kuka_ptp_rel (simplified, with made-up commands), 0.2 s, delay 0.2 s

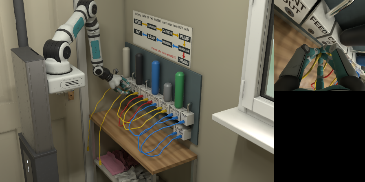R joints -34 55 116 57 -44 77, 580 179 1008, 72 -22 -66, -25 -97 4, 10, tips 0 -11 142, 14 -4 144, 5 12 144, -6 15 145, -13 -7 144. Torso joints 935. Base. Camera -578 -1834 1956, 48 79 -38, 85 -52 -1

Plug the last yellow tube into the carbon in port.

PTP_REL {A1 0.40, A2 0.36, A3 -0.41, A4 -0.39, A5 0.07, A6 -0.01}
GRIP(22.6)
SET_index({index_x -0.5, index_y 0.0, index_z -1.0})
